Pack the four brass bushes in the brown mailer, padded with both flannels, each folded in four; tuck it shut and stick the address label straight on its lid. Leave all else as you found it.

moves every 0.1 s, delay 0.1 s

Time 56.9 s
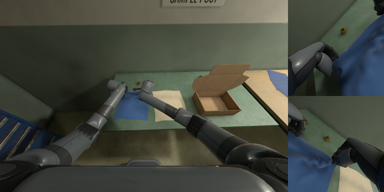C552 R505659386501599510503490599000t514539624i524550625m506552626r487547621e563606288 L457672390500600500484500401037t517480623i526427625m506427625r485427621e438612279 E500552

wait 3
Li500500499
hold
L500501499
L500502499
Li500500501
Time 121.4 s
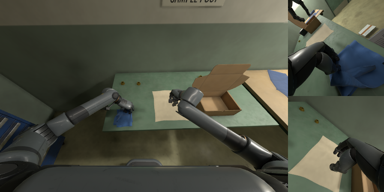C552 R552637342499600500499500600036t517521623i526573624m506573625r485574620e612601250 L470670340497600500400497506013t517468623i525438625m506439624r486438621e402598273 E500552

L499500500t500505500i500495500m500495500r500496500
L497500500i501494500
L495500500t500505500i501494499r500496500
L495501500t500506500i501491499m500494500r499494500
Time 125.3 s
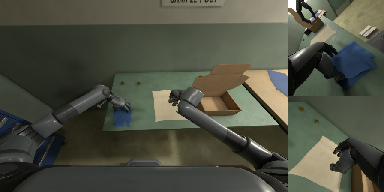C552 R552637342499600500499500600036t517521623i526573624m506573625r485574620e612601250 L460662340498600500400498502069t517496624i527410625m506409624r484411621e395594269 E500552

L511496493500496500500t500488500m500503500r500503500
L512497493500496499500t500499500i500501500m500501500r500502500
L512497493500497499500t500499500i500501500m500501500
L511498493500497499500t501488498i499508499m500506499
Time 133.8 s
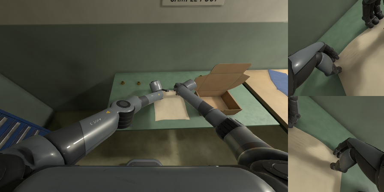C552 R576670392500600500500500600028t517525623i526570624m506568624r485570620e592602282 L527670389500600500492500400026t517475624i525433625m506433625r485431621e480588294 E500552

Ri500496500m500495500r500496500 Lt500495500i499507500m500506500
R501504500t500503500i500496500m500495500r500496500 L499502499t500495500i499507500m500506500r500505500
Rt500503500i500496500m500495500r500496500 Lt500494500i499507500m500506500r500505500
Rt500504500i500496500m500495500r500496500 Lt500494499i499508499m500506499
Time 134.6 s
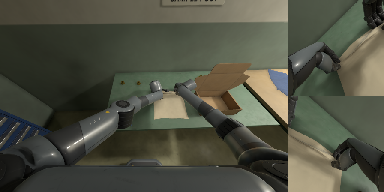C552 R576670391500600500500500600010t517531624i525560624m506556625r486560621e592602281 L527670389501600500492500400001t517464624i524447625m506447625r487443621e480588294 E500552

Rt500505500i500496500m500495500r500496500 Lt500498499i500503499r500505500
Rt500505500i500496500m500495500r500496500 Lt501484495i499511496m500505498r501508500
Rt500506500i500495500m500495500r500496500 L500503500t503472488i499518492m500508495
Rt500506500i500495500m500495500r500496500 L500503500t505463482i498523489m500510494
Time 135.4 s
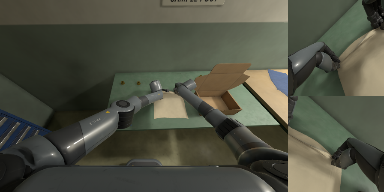C552 R576670392500600500500500600000t517534624i524551625m506549625r487551621e592602282 L528670389500600500492500400000t516462624i524449625m506450624r487453621e480588294 E500552

Rt505537483i499484491m500489494
Rt506539481i499482490m500488493
L499502500
R501503500
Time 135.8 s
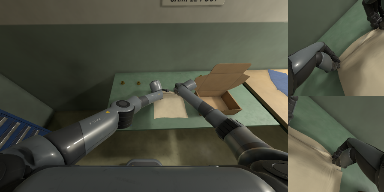C552 R576670392500600500500500600000t517540624i524551625m506549625r487548621e592602281 L528670389500600500492500400000t516462624i524449625m506450624r487453621e480588294 E500552

hold
Rt505534482
L500504498
R501499499501501500500 L502504494500500501500e490507501
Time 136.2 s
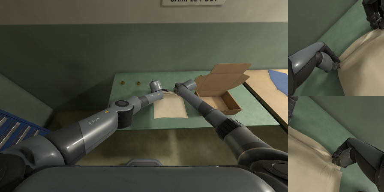C552 R576670391500600500500500600000t516541623i524552625m506549625r487548621e592602281 L528670389500600500492500400000t516462624i524449625m506450624r487453621e480588294 E500552

R501494498 L500496497501500501500t506465482e479512503
R501489497502500500500 L498487500503499500500e470512506
R500486495503500501500 L498483499504499500500e468507507
R500484493503500501500 L499484493504500500500e470504508
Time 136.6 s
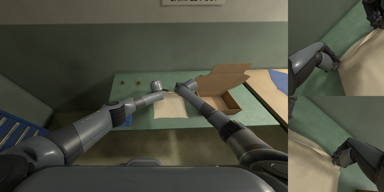C552 R576667390500600503501497600000t517541623i524552625m506549625r487548621e594602278 L527666387500600503493503400000t515461623i524449625m506450624r487452621e471592295 E500552

R500484491503499500500 L500485489503499499500e473504505
R501485491504499500500 L500486490503499499500
R501488491503499500500 L500487492503499500500
R500490492502499500500 L500490492502499500500
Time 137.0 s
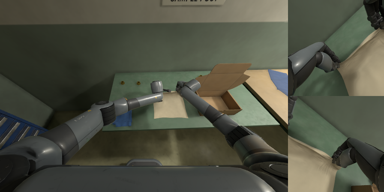C552 R577660387500600508500492600000t517541623i524552625m506549625r487548621e599602273 L527660384500600508494508401000t515461623i524449625m506450624r487452621e460594297 E500552

R500491494502500500500 L500491493502500500500
R500495496501500500500 L499495497
L500498499
hold
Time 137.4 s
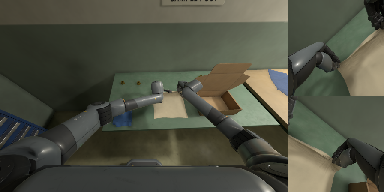C552 R577657385500599510500490599000t516541623i524552625m506549625r487548621e602602270 L527657382500599511494511401000t515461623i524449625m506450624r487452621e455595297 E500552

hold
hold
hold
hold
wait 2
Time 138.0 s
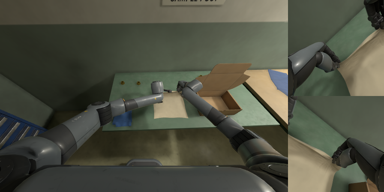C552 R577657385500599510499490599000t516541623i524552625m506549625r487548621e602602269 L527657382500599510494510401000t515461623i524449625m506450624r487452621e455595297 E500552

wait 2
R500497495502500500500 L500498495501500500500
R500495489503500500500 L501496489503499500500
R501493486503499500500 L500494486504499500500
R501492485504499500500 L501493485504500499500
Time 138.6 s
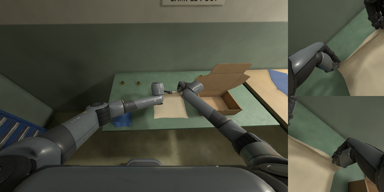C552 R577656382500599513499487599000t516540624i524552625m506549625r487548621e603603266 L528656379500599513495513401000t515461623i524449625m506450624r487452621e454596296 E500552

R500492484504500500500 L501493484503499499500
R500492483504500500500 L500492484504499500500
R500492482505499500500 L500492482505499500500
R501492480505499501500 L501493479505499500500e489505496
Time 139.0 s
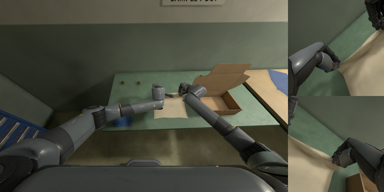C552 R577652375500598519498481598000t516540624i524551625m506549625r487548621e606604258 L528652372500598520496520402000t515461623i524449625m506450624r487452621e449599294 E500552

R501494477505499501500 L502495477505499500500e490505495
R501496476506499500500 L501497477506499500500e491507493
R500499476506499500500 L501500476506499500500
R500501476506500500500 L501502476506499500500
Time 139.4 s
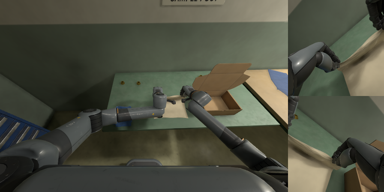C552 R577650366499596528497472596000t516540624i524551625m506549625r487548621e609605246 L529650363500596528498528404000t515461623i524449625m506450624r487452621e444602292 E500552

R501504477506500500500 L500505477505500500500
R501507478506500500500e493506471 L500507479505500500500
R501508480505500500500 L501508481505500500500
R501508482504500500500 L501508483505500500500
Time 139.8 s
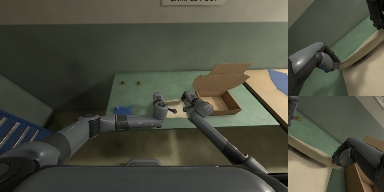C552 R578652356499593536497464593000t516540624i524551625m506549625r487548621e607608233 L529652354500593536498536407000t515460623i524449625m506450624r487452621e442606288 E500552

R501508485504500501500 L501508484504499500500
R500507486504500501500 L501507485503499500500e500504496
R500506487504500500500 L500506486503500500500e499502497
R500506488503500500500 L500505489503500500500
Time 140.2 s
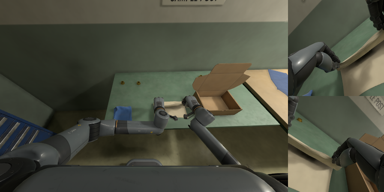C552 R578654349498591542497458591000t516540624i524551625m506549625r487548621e602610223 L529655347500591542499542409000t515460623i524449625m506450624r487452621e442608285 E500552

R501504493 L500504493
R501501498m500488494
L500500500
hold
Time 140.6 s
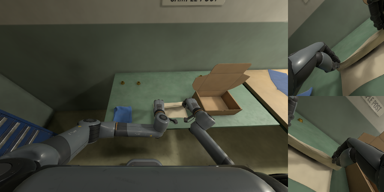C552 R578656347498590544497456590000t516540624i524551625m506549625r487548621e599612218 L529656344500590543499543410000t515460623i524449625m506450624r487452621e441609284 E500552

hold
hold
hold
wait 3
R499503496501500500500 L499503498501500500500
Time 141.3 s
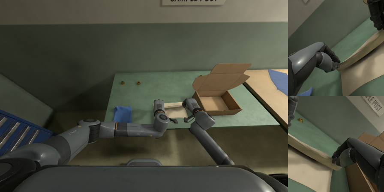C552 R578656347498590543497456590000t516540624i524551625m506549625r487548621e599611218 L529656344500590543499543410000t515460623i524449625m506450624r487452621e441609284 E500552

R498507493 L499507496
R498510491502501500500 L499510494502500500500
R499511491 L499511493
R499512490501500499500 L499512493501500499500
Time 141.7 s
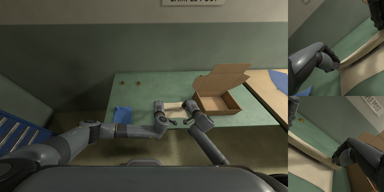C552 R578659344498589545498455589000t516540624i524551625m506549625r487548621e595613215 L529659343500589545499545411000t515460623i524449625m506450624r487452621e441610283 E500552

R498511490502500499500 L499511493502500499500
R498510491 L499510494
R498508493 L499508495501500500500
R499505496
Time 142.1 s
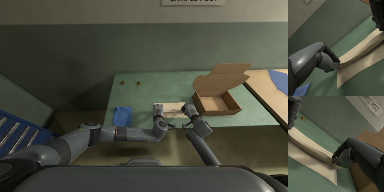C552 R577664340499588547497453588000t516540624i524551625m506549625r487548621e588615210 L529663340501588547500547412000t515460623i524449625m506450624r487452621e442612280 E500552

L500502499
hold
hold
R500499500
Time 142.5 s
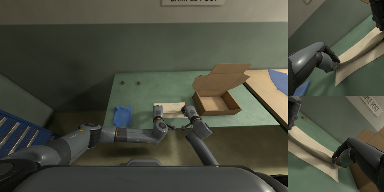C552 R577665339499588547497453588000t516540624i524551625m506549625r487548621e586616209 L529665339500588547499547412000t515460623i524449625m506450624r487452621e442612280 E500552

Lt506467483
Rt504525488i499488494m500495496r500504501 Lt505476489i499514494m500504497r500496500
Rt501505497i500502499m500507499r499508500 Lt503495497i500497499m500494499r499490500
Rt500491500i501514501m500510499r499512500 Lt502508500i501494498m500488500r499486501
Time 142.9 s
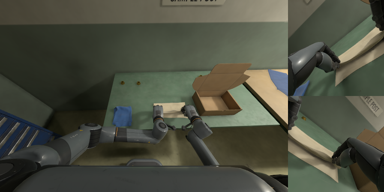C552 R577665339499588547497453588000t516540623i524552625m506549625r487550621e587616210 L529665339501588547499547412000t515460623i524449625m506449624r487451621e442612280 E500552

Rt500488500i501512500m500513500r499509500 Lt502511501i501489500m500487501r499491500
Rt501487501i501511500m500512500r499509500 Lt502513502i501487500m500490501r499492500
Rt500494501i500503500m500507501 Lt500507501i501491501m500496501
Rm500502500 Lt500502500i500497500
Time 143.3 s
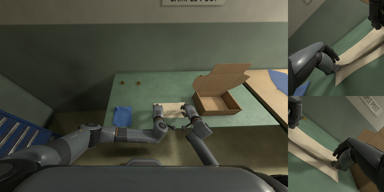C552 R577665339499588547497453588019t517529623i525565625m506564624r486562621e587616210 L529665339501588547499547412018t517471624i525436625m506435625r486438621e442612280 E500552

Rr500502500 Lt500499500m500501500
Rt500501500m500499500 Li500501500
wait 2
R501495499498500500500t500501500i500499500m500499500r500499500 L500495499497500500500t500499500i500501500m500501500r500501500
R501490498495500500500 L500489498495500500500
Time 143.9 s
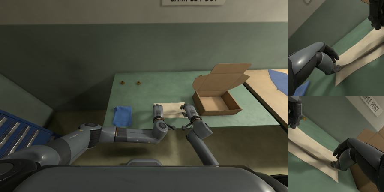C552 R577665339499588547498453588019t517529624i525564625m506564625r486564621e587616210 L529665339501588547499547412018t517471624i525436625m506436625r486436621e442612280 E500552

R500486497493500500500i500499500 L500486497493500500500i500501500e496496505
R500485499491500500500 L500486499490499501500
R499488504488500500500 L500488505487499501500
R499492510485500500500 L500491510486500500500
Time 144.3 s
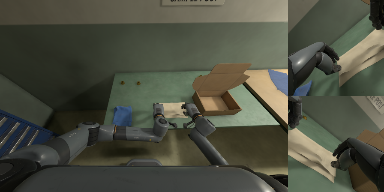C552 R577659338499593538498462592017t517530624i525563625m506563625r486563621e599610213 L529660338500593537500537407017t517470624i525437625m506437625r486437621e440611282 E500552

R499496514484499500500e536477542 L500494514485500500500
R500497516484499500500e528480544 L500496516485500500500
R500498516485500499500e518485541 L500498516486500500500
R499498515487500499500 L499499515487500501500
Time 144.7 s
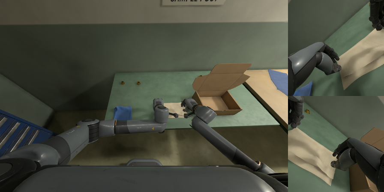C552 R577657343499599516497484599017t517530624i525563625m506563625r486563621e613601229 L529657343500599516500516401017t517470624i525437625m506437625r486437621e441609284 E500552

R499498513489500500500 L499498513489500500500
R500499510491500500500 L500498510491500500500
R500499506495500500500 L500498506495500500500
R499499502498500500500
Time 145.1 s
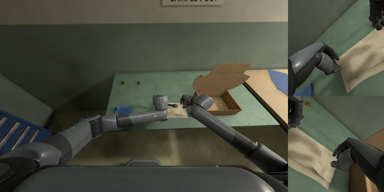C552 R577657348500600499497501600017t517530624i525563625m506563625r486563621e616597243 L529657348500600498500498400017t517470624i525437625m506437625r486437621e445606287 E500552

L500500499500500500500
hold
R500500500 L500501500
R501504501 L501504503500499500500
